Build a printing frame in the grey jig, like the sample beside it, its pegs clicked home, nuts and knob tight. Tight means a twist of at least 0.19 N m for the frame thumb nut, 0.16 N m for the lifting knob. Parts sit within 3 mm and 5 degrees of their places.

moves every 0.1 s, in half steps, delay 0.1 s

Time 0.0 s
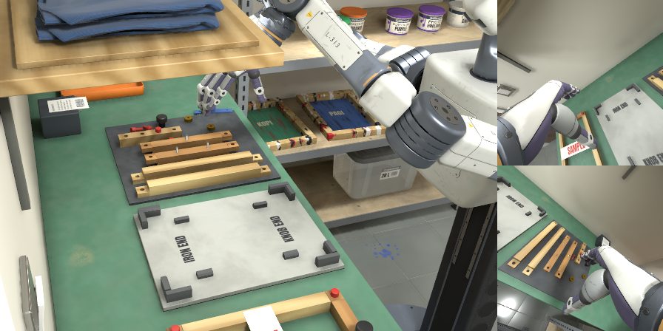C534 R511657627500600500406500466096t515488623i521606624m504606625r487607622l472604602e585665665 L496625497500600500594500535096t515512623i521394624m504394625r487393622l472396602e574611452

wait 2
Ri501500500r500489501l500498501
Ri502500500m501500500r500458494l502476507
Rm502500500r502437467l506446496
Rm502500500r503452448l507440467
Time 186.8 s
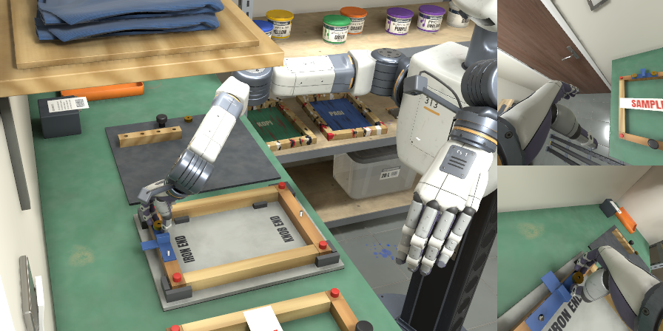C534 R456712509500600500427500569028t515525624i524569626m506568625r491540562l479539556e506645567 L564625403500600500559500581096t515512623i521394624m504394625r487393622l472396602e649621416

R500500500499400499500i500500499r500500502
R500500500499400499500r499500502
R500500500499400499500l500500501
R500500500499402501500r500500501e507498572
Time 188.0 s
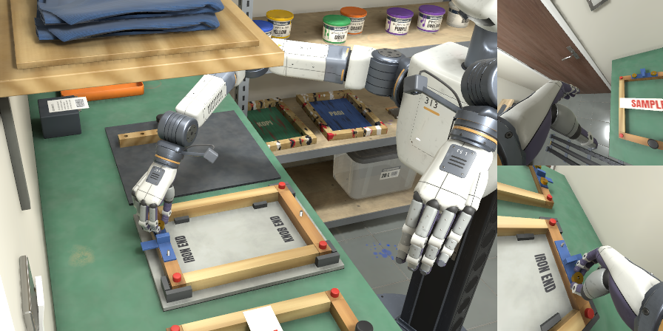C534 R457712509501600500452500412020t516528625i524563625m506563626r490540566l479539560e507644600 L564625404500600500559500581096t515512623i521394624m504394625r487393622l472396602e649621416

R500500500500550500500t499504499i500501500m500499500
R500500500500566500500t500508498i499498499m500497499r500501499l500501499
R500502500500576500500t501511497i499497498m500495498r500500497l501500497
R500500500500584500500t502510498i499495499m499494498l501501497
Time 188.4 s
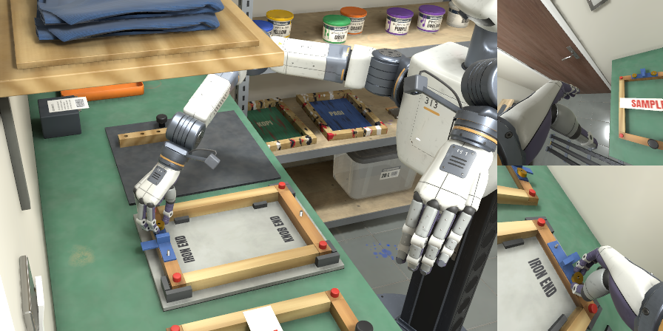C534 R457711509500600500430500428020t515528624i524562625m507564625r490540565l479539559e507642600 L564625404500600500559500581096t515512623i521394624m504394625r487393622l472396602e649621416

R500500500500590500500r500500497
R500500500500598500500r500500497l501500498
R500500500500602500500i499495498m500494498l500500498e493496419
R500500500500602500500t501511497r500500497l500500498
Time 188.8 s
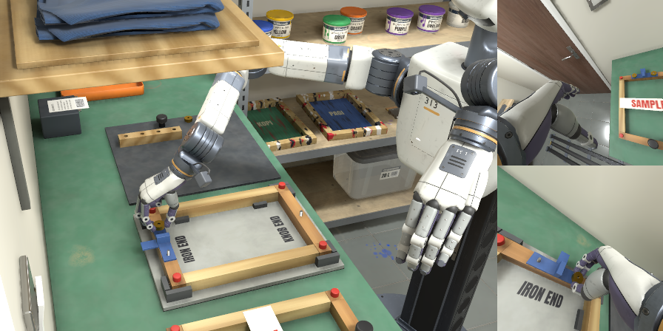C534 R457712509500600499402500482018t516529624i524562626m506563625r490540561l479540556e505642591 L564625404500600500559500581096t515512623i521394624m504394625r487393622l472396602e649621416

R500500500501602499500l500500498
R500500500501600499500r500501497l500501498e505510401
R500500500501600499500t501512496i499494498m500493497l500501498
R500500500501600501500t501512497
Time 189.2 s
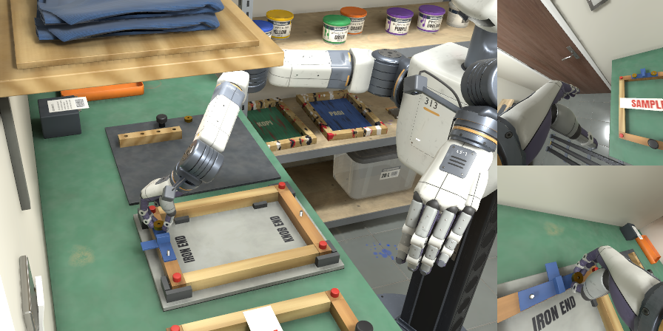C534 R457712509500600499414501551018t516529624i523562625m506563625r491540558l479540553e505643573 L564625404500600500559500581096t515512623i521394624m504394625r487393622l472396602e649621416

R503500500500572500500t501505499i500498499m500497499r500500501
Rt500499500i500501500m500501500l500499501
R500500500500478500500t500497500i500503500m500502500
R500500500500434500500t500496500i500504500m500504500e488478561
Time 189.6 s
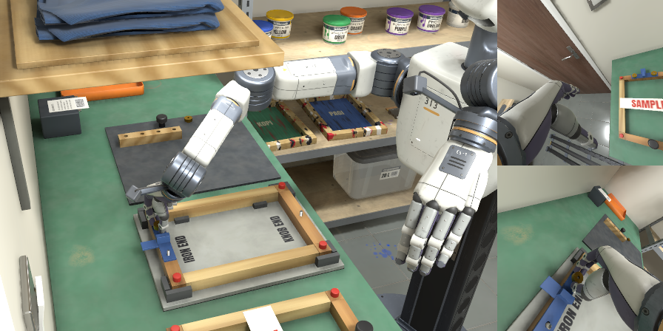C534 R457712509500600499449500586019t516529624i524563625m506564625r491541558l479540552e508646560 L564625403500600500559500581096t515512623i521394624m504394625r487393622l472396602e649621416

R500500500500408500500
R499500501500400500500i500503500r500499501l500500501
R499500501500398500500r500499504l500500502e493486598
R501500501500400500500
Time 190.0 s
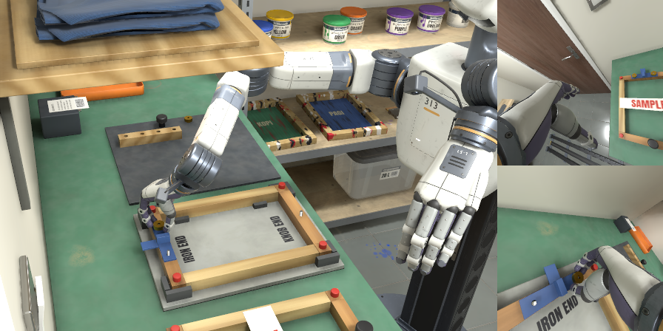C534 R457712509500600500411500546027t515525624i524567625m506568625r491540559l478540553e505643574 L564625404500600500559500581096t515512623i521394624m504394625r487393622l472396602e649621416

R501498501500400500500l500500502
R500500500499400499500r499500502e507500583
R497500500497404500500l500500502
R499500501497412500500r500500502e509494551
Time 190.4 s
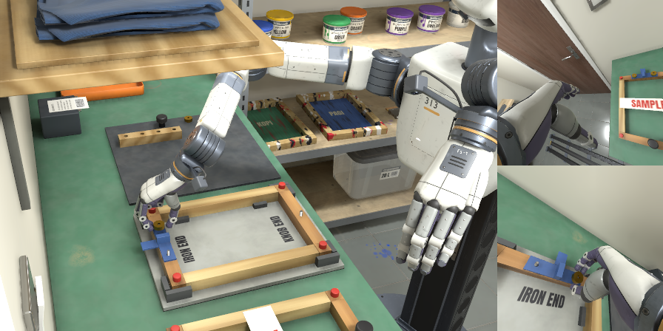C534 R457712509501600501403501477028t515525624i524568625m506568625r490540563l478540556e506642592 L564625404500600500559500581096t515512623i521394624m504394625r487393622l472396602e649621416

R499500501499418501500t500504500i500496500m500495500r500501503l501499503
R497498500499424501500
R499500499499428499500t500504500i500496500m500495500
R497500500499444499500t499499500i500496500
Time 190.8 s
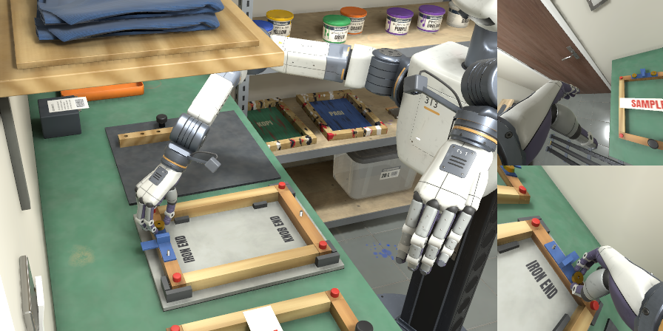C534 R457712509500600500433500426022t516528624i524565625m506564626r490540566l479539559e507642600 L564625404500600500559500581096t515512623i521394624m504394625r487393622l472396602e649621416

R497500500499468501500i500496500m500500499
R500500500500502500500t500502500i499500500m500499500e500492500 Le500502500
R501500501500536500500t501509498i499499499m500496499r500500499l500501499
R503500500500558500500i499497499r500500497l501500497e500490500
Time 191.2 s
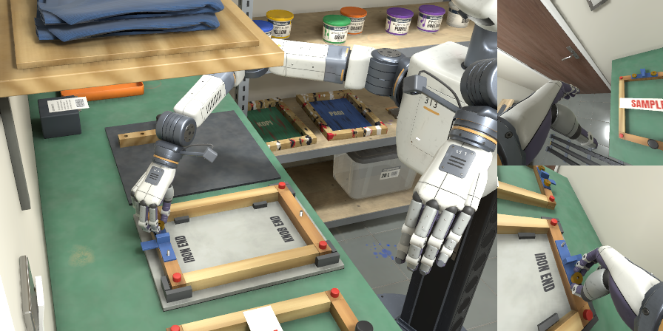C534 R456712509501600499451500413021t515527624i524563626m506563625r490540566l479539559e507644600 L564625404500600500559500581096t515512623i521394624m504394625r487393622l472396602e649621416

R501500499500570500500t501509498i500495499m500495498l501500497e499518499
R500500500500582500500t502509498m499494498r500500497l501500497e496532484 Le500500500
R500500500501594501500t502511497i499494498m499493497r500500497
R501500499501598501500t503513497i499493498r500500497l500500498
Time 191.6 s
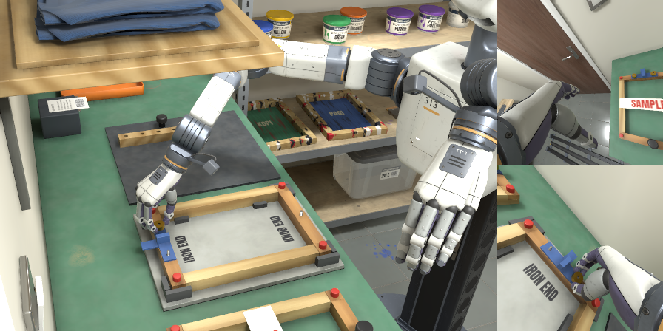C534 R457712509501600499417500444018t514529624i524563625m506562625r490540563l479539556e507645599 L564625404500600500559500581096t515512623i521394624m504394625r487393622l472396602e649621416

R500500497500600500500r500500497l500500498
R500498497500600500500r500500497l500500498
R500498497501602499500r500501497l500501498e497504404
R501500499503602500500
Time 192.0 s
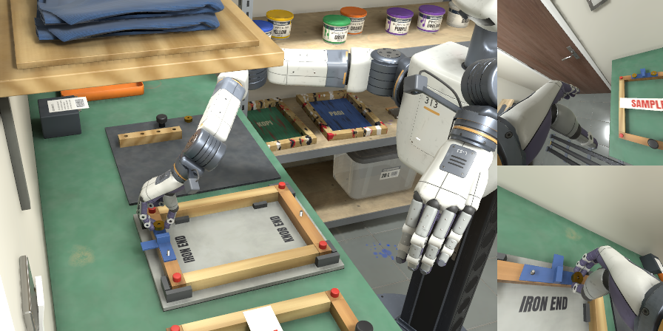C534 R457712509500600498401500511018t514529624i524562625m506561625r490540559l479539553e505647586 L564625404500600500559500581096t515512623i521394624m504394625r487393622l472396602e649621416

R501500499503588500500e505500407
R501498499503550500500t503513496r499501499l500501499
R501498499
hold
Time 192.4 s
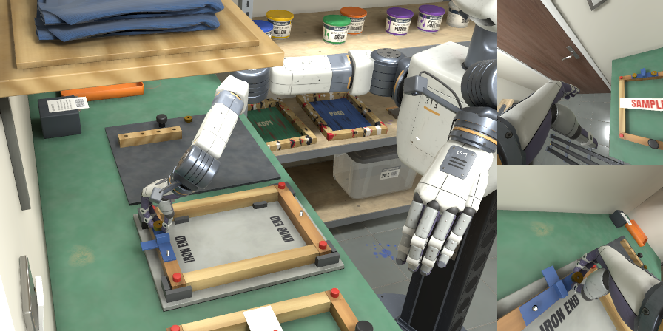C534 R457712509499600500422500563017t514529624i524562625m506561625r490541557l479540552e506648570 L564625403500600500559500581096t515512623i521394624m504394625r487393622l472396602e649621416

Rr500501499l500501499
hold
hold
hold
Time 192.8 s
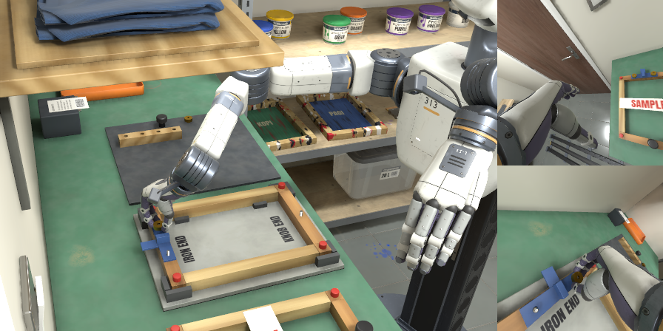C534 R457712509500600500423500563017t514530624i524562625m506561625r490542556l478542551e506648570 L564625404500600500559500581096t515512623i521394624m504394625r487393622l472396602e649621416

R501498499
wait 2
R500498497500540500500
R500498497500574500500t503509498i499495498m500495498
R501498499500560500500t501503499i500498499m500498499
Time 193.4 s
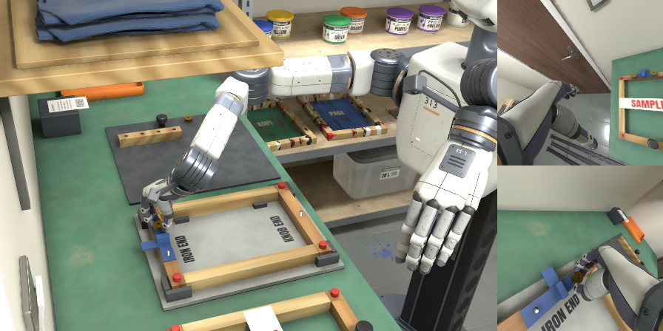C534 R457712509500600500428500570017t514529624i524562625m506561625r490542556l478542551e506648567 L564625404500600500559500581096t515512623i521394624m504394625r487393622l472396602e649621416

R501498499500518500500t500499500i500501500m500501500
R500498500500464500500t500497500i500503500m500503500e492484534
R500498500500424500500t500496500i500504500m500504500
R500500500500402500500
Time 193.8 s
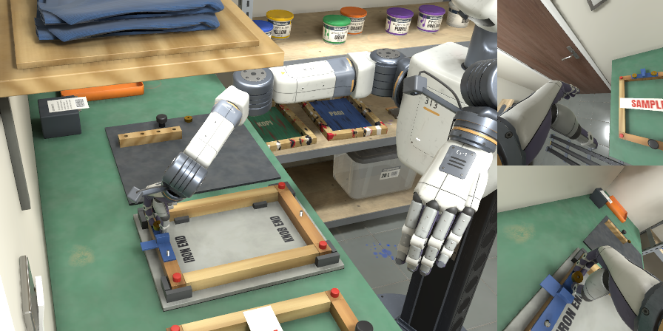C534 R457712509500600500441500581021t514528624i524565625m506564625r490542556l478542551e507649562 L564625403500600500559500581096t515512623i521394624m504394625r487393622l472396602e649621416

R500502500499400499500t500499500
R499500501499400499500m500501500r500500501l500500501e493484598
R500500503499400501500m500501500r500500503l500498504
R501500501499400501500t501500500m500501500r500499503l500499503
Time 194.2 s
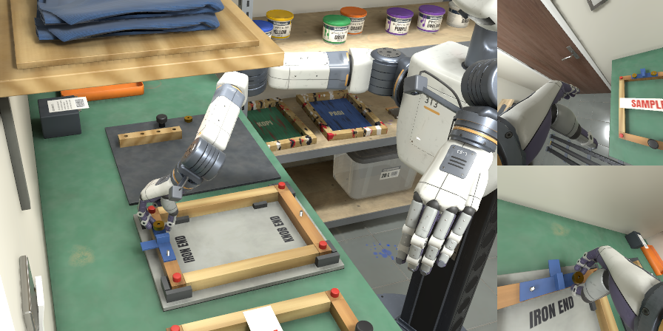C534 R457712509501600500403501524027t514526624i524568625m506567625r490542556l478542551e505646581 L564625403500600500559500581096t515512623i521394624m504394625r487393622l472396602e649621416

R501500501500402500500i499500500r500498506l501498505
R499500501499402499500l501500503e507498564
R499500501499404499500t500503501i500495500m500495500r500499506l501499505
R497498500497414500500i500495500e504494530
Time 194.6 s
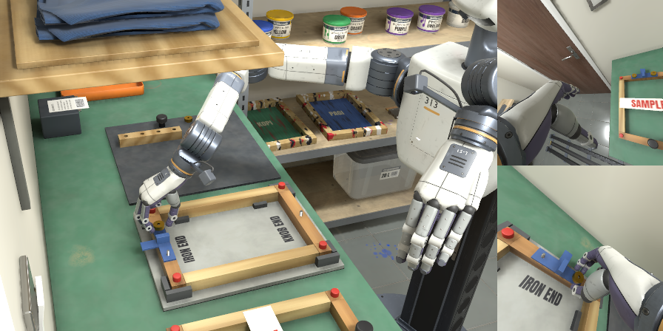C534 R457712509500600501410501455027t515526624i524568625m506568625r490540563l478540556e506646597 L564625404500600500559500581096t515512623i521394624m504394625r487393622l472396602e649621416

R497498500497422500500t500504500i500495500m501498500
R497498500497432500500t500506500i500495500m501501500
R499500501499458501500t500501500i500495500
R497500500500490500500t500502500i500498500m500498500
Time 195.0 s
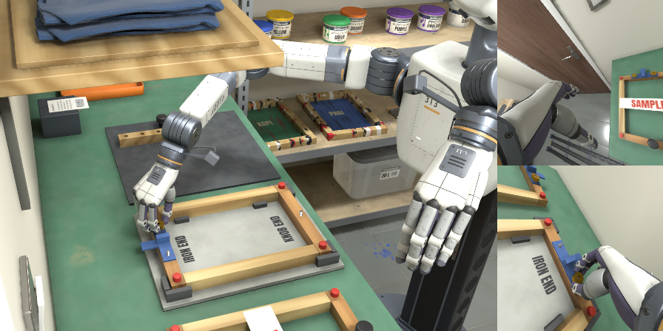C534 R457711509501600500447500415020t515529625i524562626m507565626r490540566l479539560e507646601 L564625404500600500559500581096t515512623i521394624m504394625r487393622l472396602e649621416

R499502501500530500500t499508498i499497499m499495499r500500499l500500499
R500502500500556500500t500514496i499495498m499493498r500500497l500500497
R500500500500572500500t500517495i499494498m500493497l501500497
R499500501501580499500t501515495i499493497r500500497
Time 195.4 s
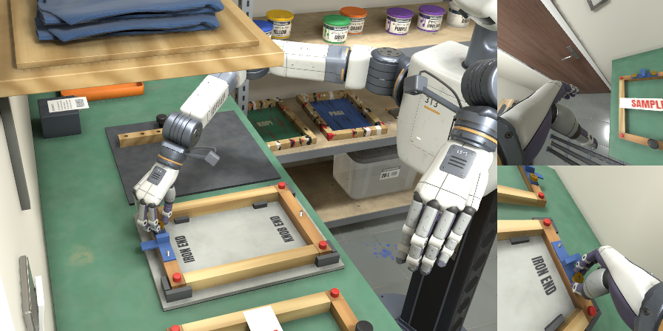C534 R457711509500600499437500422018t515530625i524561626m506564626r490540565l478539558e507645601 L564625403500600500559500581096t515512623i521394624m504394625r487393622l472396602e649621416

R497500500500586500500t501510497i499495498m500494497r500500497l501501498
R497500500501594501500r500500497l501500498
R500500500500598500500i499496499r500500497l500500498e490502431
R500500500500602500500m499495498r500500497l500500498
